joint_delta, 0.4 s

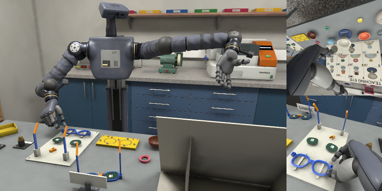R joints 27 37 -30 108 36 -65 59, 576 -161 46, 10 49 -87, 98 -19 0, 12, tips 15 27 125, 15 66 125, 6 44 74, -10 40 66, -21 39 60. L joints 100 15 86 63 133 102 -55, 639 585 309, 99 -2 -15, 14 47 87, 96, tips 15 12 123, 21 -106 124, 4 -106 125, -13 -107 122, -28 -104 102. Torso joints 707. Base. Camera 1429 229 462, -96 -1 -29, -2 100 0

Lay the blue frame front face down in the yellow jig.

R490498498495493513498501t500500500i499500500m500500500r500500501l500500501 L500500499500500500499500 B500500500
